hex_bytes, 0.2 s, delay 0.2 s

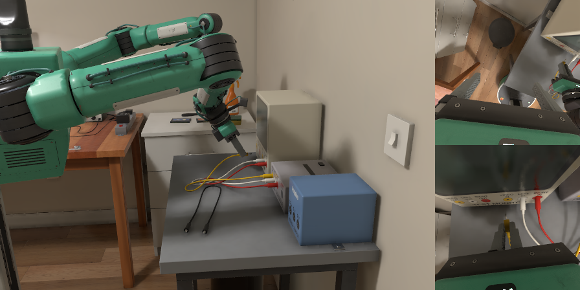R 68 408 1200, 50 86 10, 19 0 -98, 10. L -28 218 1421, 0 100 0, 33 0 -94, 110. Base. Camera 470, -1 30 95, 100 2 0

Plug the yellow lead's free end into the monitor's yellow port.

7F98068227D580A84FFF6800800800800800800000800800800
